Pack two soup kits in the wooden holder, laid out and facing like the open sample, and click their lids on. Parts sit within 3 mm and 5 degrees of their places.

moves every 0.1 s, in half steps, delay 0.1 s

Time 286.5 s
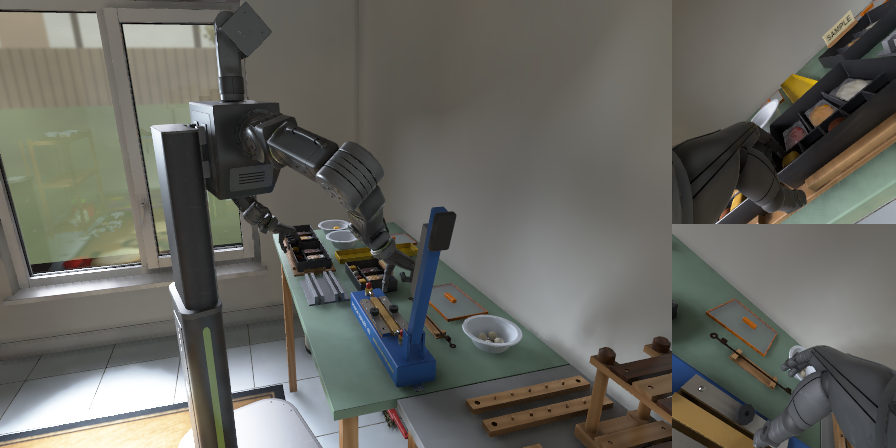C519 R540627500500600500598500517074t513496605i520583606m506583605r491534555l482533550e505541435 L454654639519598506407520470030t512490605i512432606m505463562r492467556l482467550e379563653

L504466501
L511448504497498508500
L522440509495498515500
L534446513492500525500
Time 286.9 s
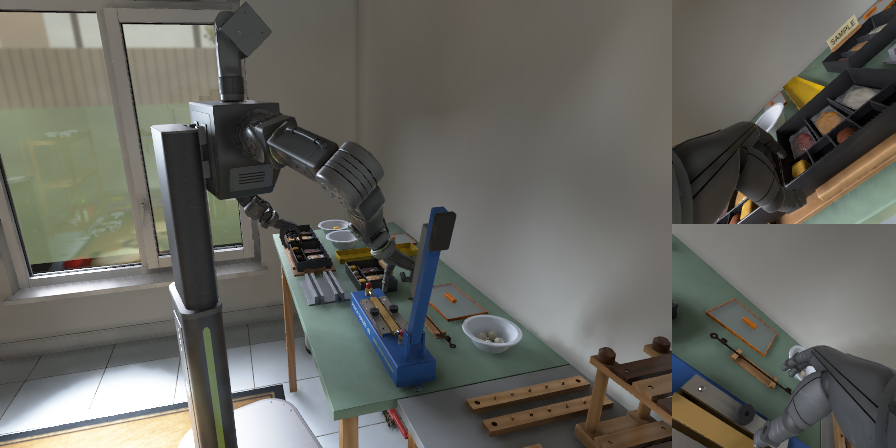C519 R540627500500600500598500517074t513496605i520583606m506583605r491534555l482533550e505541435 L455649639518598506407519469030t512490605i512432606m505463562r492467556l482467550e378559654

L540458513491500528500
L537472510490502524500
L527482507492500518500
L516490503494500511500
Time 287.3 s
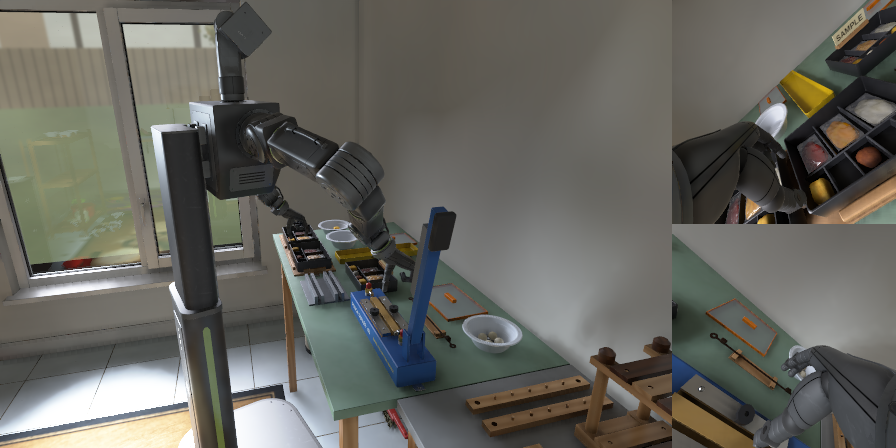C519 R540627500500600500598500517074t513496605i520583606m506583605r491534555l482533550e505541435 L461642641504600502405504469030t512490605i512432606m505463562r492467556l482467550e381555657

L506496502498500506500
hold
hold
hold
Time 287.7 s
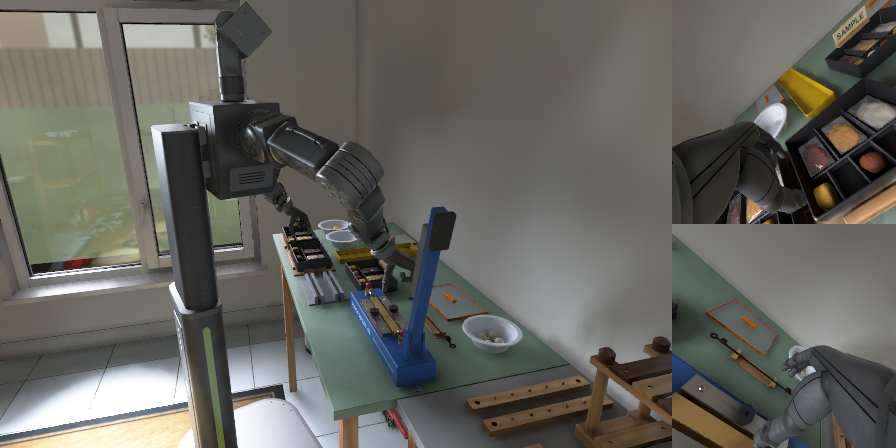C519 R540627500500600500598500517074t513496605i520583606m506583605r491534555l482533550e505541435 L463641642500600500405500469030t512490605i512432606m505463562r492467556l482467550e383555658

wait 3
L513502500500502500500t500494500i500505500
L527502501500504500500
L552504503500506500500i500505500
L573506503500508500500t501495499i501505499m500500499r500500499l500500499
L596508504500510500500t500499500i500502500m500500501r500499500l500499500
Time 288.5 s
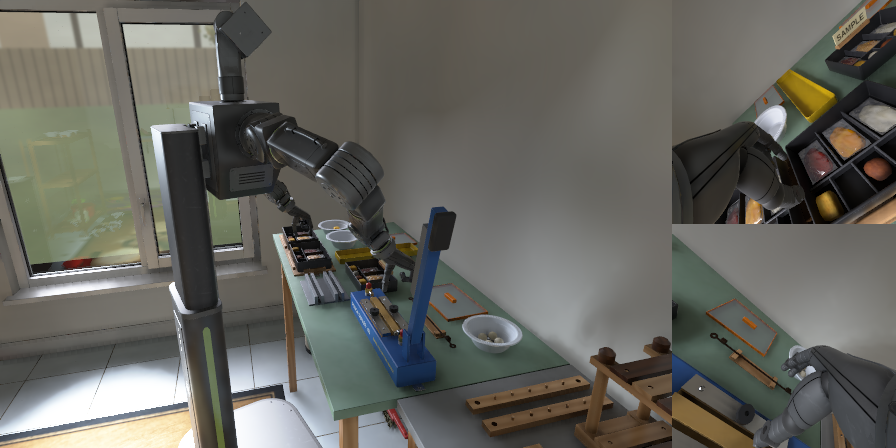C519 R540627500500600500598500517074t513496605i520583606m506583605r491534555l482533550e505541435 L466641642500600500404500470023t512485605i512436606m505463562r492467556l482467550e385557658

L614508506500512500500m500500501l500499500
L624508508500514500500m500500501l500500501
L628506507501514498500e603534501
L628506507501514498500
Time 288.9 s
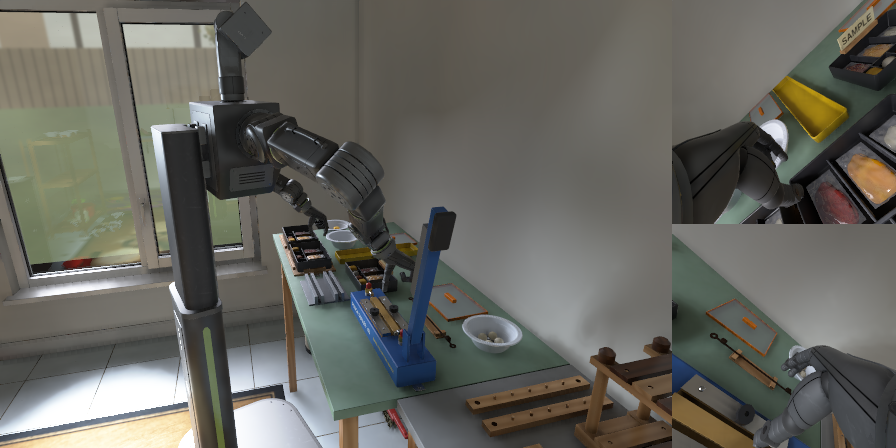C519 R540627500500600500598500517074t513496605i520583606m506583605r491534555l482533550e505541435 L483642643499600500403499476021t513484605i512438606m505463563r492466556l482467550e397564658

L628506507501514498500
L628506507501514498500
L625508506500514500500
L614506506501512498500
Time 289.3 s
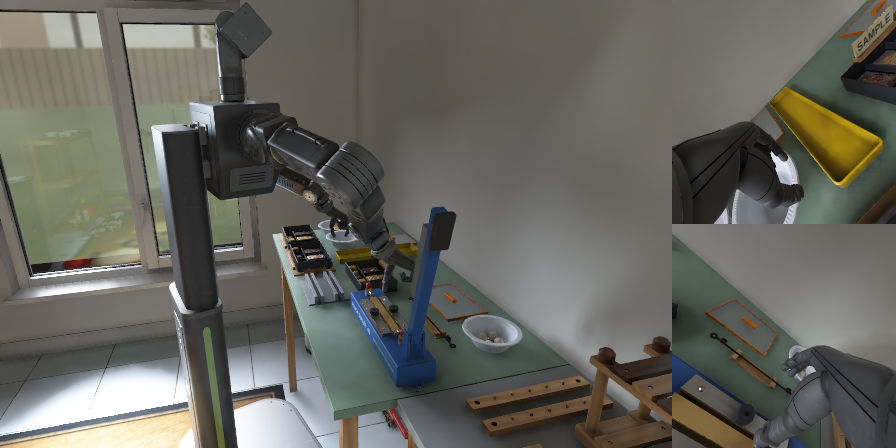C519 R540627500500600500598500517074t513496605i520583606m506583605r491534555l482533550e505541435 L504643644500600499401500484021t512484605i512438606m505463563r492466556l482467551e414569657

L597506505501510498500
L574504506501508498500
L554502503
hold
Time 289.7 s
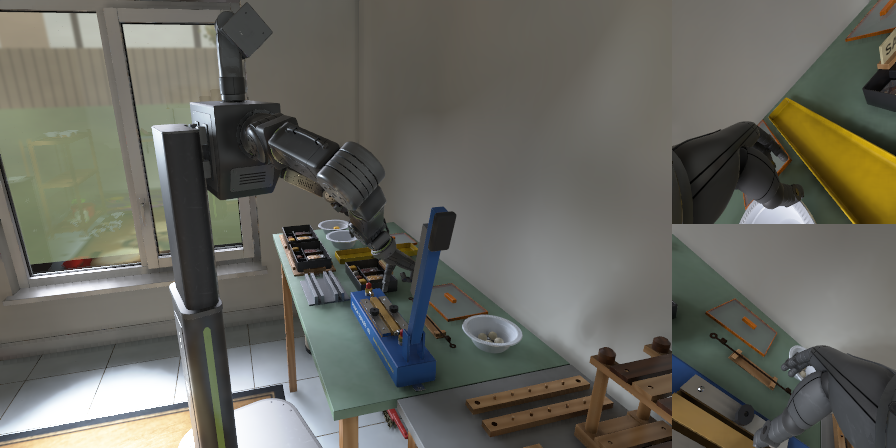C519 R541628500500600500598500517074t513496605i520583606m506583605r491534555l482533550e505541435 L521644645500600499400500491021t512484605i512438606m505463563r492466556l482467551e430570653

L515500501
hold
hold
hold
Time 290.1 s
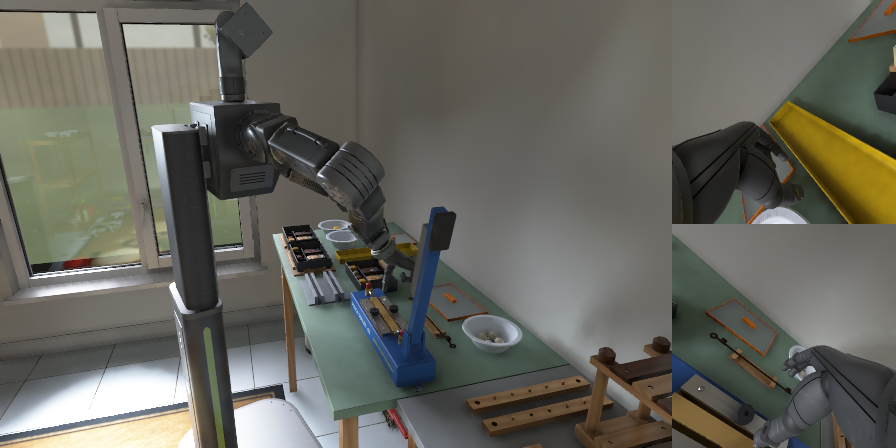C519 R540627500500600500598500517074t513496605i520583606m506583605r491534555l482533550e505541435 L525644645500600500400500492021t512484605i512438606m505463563r492466556l482467551e434571652

B501501501
B505507509
L497502501 B513519523
B523532539
B530542551
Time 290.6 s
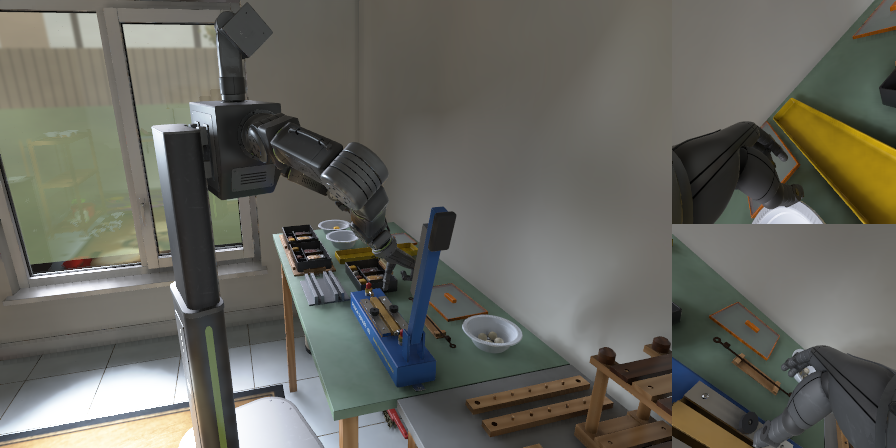C519 R542628506500600501598500520074t513496605i520583606m506583605r491534555l482533550e508541441 L522643650500600500401500489021t512484605i512438606m505463563r492466556l482467551e431571656

B532547557
B532547557
B529542551
B522532540
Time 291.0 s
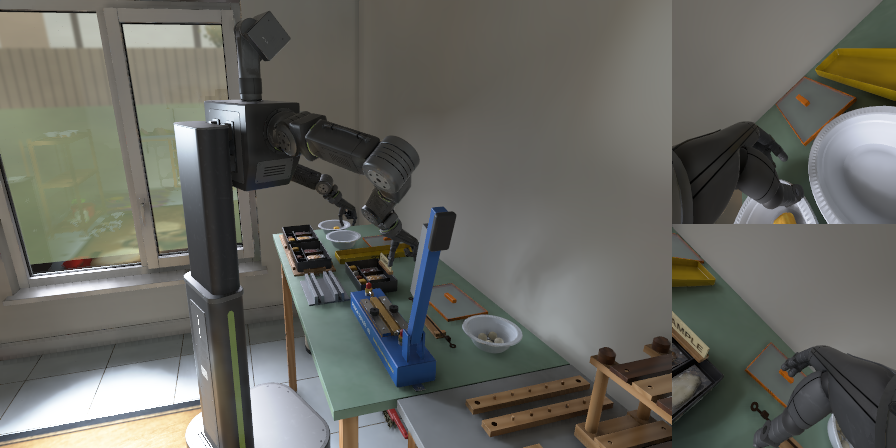C519 R549629549499600500594501535074t513496605i520583606m506583605r491534555l482533550e523541478 L507646689499600499404499474021t512484605i512438606m505463563r492466556l482467551e411570679

B511519526
hold
hold
hold
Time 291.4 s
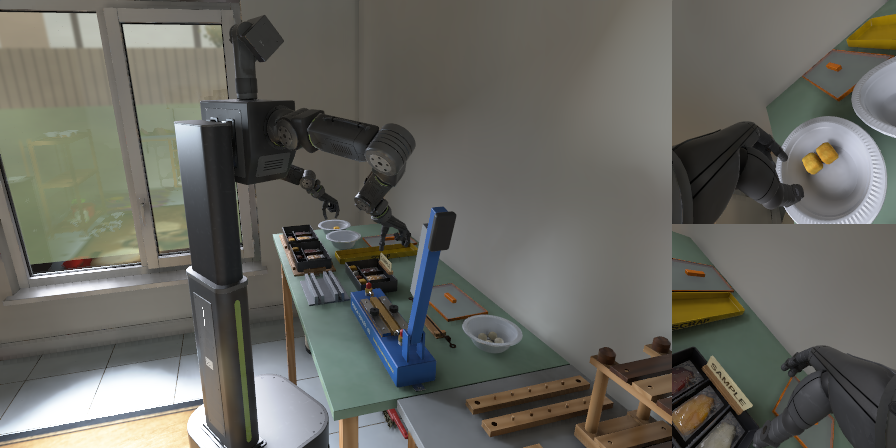C519 R544627571500600500591500543074t513496605i520583606m506583605r491534555l482533550e528539497 L492644707501600499406500466021t512484605i512438606m505463563r492466556l482467551e399570689

hold
hold
hold
hold
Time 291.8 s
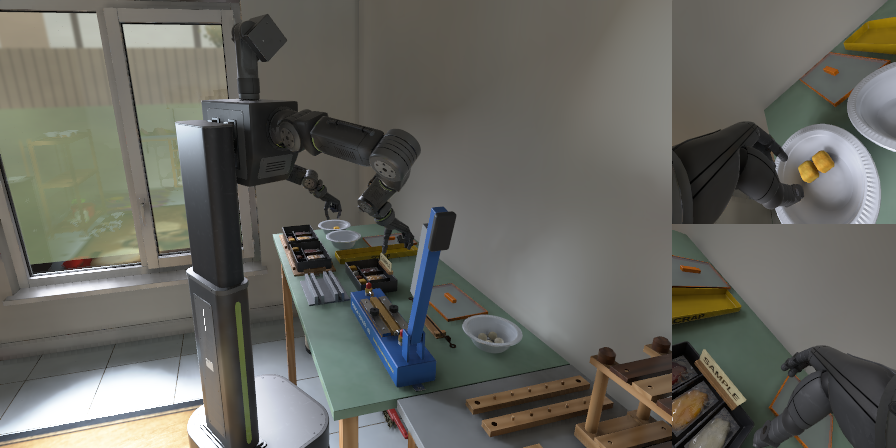C519 R546628568500600500591500542074t513496605i520583606m506583605r491534555l482533550e528540496 L494644705500600500406500466021t512484605i512438606m505463563r492466556l482467551e400570688

hold
hold
hold
hold
